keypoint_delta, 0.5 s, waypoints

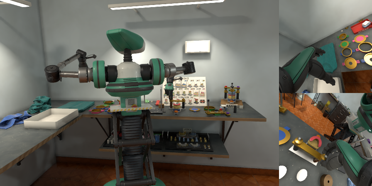R 274 415 1885, -1 100 0, -21 0 -98, 21, tips 16 28 124, 24 65 125, 6 64 125, -10 43 56, -22 42 51. L -464 188 1811, -1 100 -1, 16 0 -99, 96, tips 15 12 123, 21 -106 124, 4 -106 125, -13 -107 122, -28 -104 102. Base. Camera 523, -1 19 98, 100 3 0

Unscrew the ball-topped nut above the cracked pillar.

R502489498544500473460500531t500495500i500505500m500507500r500498507l500498506 L500500500 B500500500
